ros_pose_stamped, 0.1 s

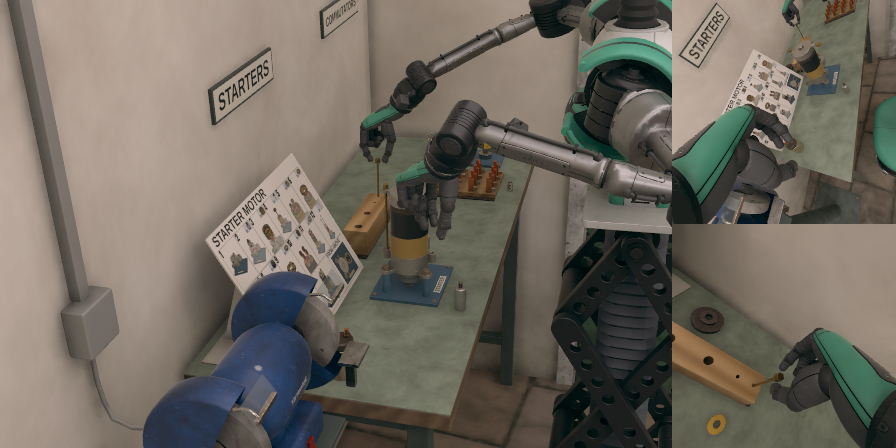R 564 -321 164, 0 1 -100, 100 0 0, 10, tips 16 29 124, 15 64 125, 6 43 74, -9 40 66, -21 39 60. L 273 370 343, 0 -1 -100, -64 77 -1, 24, tips 15 -27 124, 23 -67 125, 6 -66 125, -10 -41 66, -21 -39 60. Base. Camera 5 1592 956, 30 -85 -44, -95 -31 -5
right_pose: {position: {x: 0.5641, y: -0.3206, z: 0.1645}, orientation: {x: -0.706, y: -0.708, z: -0.002, w: 0.001}}
right_gripper: {position: 0.0098}
right_thumb: {thumb_x: 0.0155, thumb_y: 0.0290, thumb_z: 0.1241}
right_index: {index_x: 0.0150, index_y: 0.0645, index_z: 0.1254}
right_middle: {middle_x: 0.0064, middle_y: 0.0431, middle_z: 0.0742}
right_ring: {ring_x: -0.0095, ring_y: 0.0400, ring_z: 0.0656}
right_little: {little_x: -0.0213, little_y: 0.0394, little_z: 0.0596}
left_pose: {position: {x: 0.2732, y: 0.3704, z: 0.3432}, orientation: {x: -0.342, y: 0.940, z: -0.003, w: 0.001}}
left_gripper: {position: 0.0244}
left_thumb: {thumb_x: 0.0147, thumb_y: -0.0274, thumb_z: 0.1240}
left_index: {index_x: 0.0234, index_y: -0.0672, index_z: 0.1250}
left_middle: {middle_x: 0.0062, middle_y: -0.0665, middle_z: 0.1247}
left_ring: {ring_x: -0.0098, ring_y: -0.0405, ring_z: 0.0660}
left_little: {little_x: -0.0211, little_y: -0.0392, little_z: 0.0598}
base: {forward: 0.0000, left: 0.0000, turn_left: 0.000}

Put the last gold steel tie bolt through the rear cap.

right_pose: {position: {x: 0.5641, y: -0.3209, z: 0.1615}, orientation: {x: -0.706, y: -0.708, z: -0.003, w: 0.001}}
right_gripper: {position: 0.0101}
right_thumb: {thumb_x: 0.0153, thumb_y: 0.0285, thumb_z: 0.1249}
right_index: {index_x: 0.0147, index_y: 0.0644, index_z: 0.1254}
right_middle: {middle_x: 0.0063, middle_y: 0.0432, middle_z: 0.0745}
right_ring: {ring_x: -0.0096, ring_y: 0.0400, ring_z: 0.0649}
right_little: {little_x: -0.0211, little_y: 0.0386, little_z: 0.0590}
left_pose: {position: {x: 0.2730, y: 0.3704, z: 0.3432}, orientation: {x: -0.342, y: 0.940, z: -0.003, w: 0.001}}
left_gripper: {position: 0.0246}
left_thumb: {thumb_x: 0.0145, thumb_y: -0.0273, thumb_z: 0.1240}
left_middle: {middle_x: 0.0062, middle_y: -0.0666, middle_z: 0.1247}
left_little: {little_x: -0.0208, little_y: -0.0392, little_z: 0.0599}
base: {forward: -0.0001, left: 0.0001, turn_left: 0.000}
